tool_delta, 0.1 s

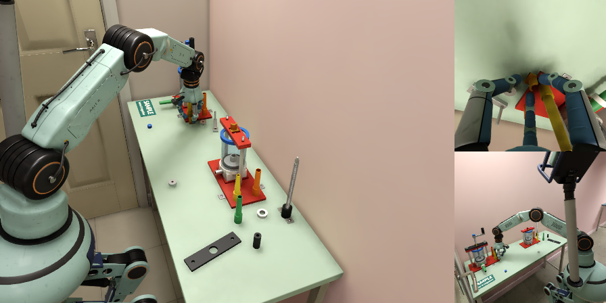R -123 707 1163, -3 100 9, -36 -9 93, 34, tips 0 -25 146, 22 12 147, -22 12 147. Base. Camera 741, 2 60 80, 100 -3 0

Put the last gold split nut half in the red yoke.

R500500507500500500499t500500500i500500500m500500500 B500500500
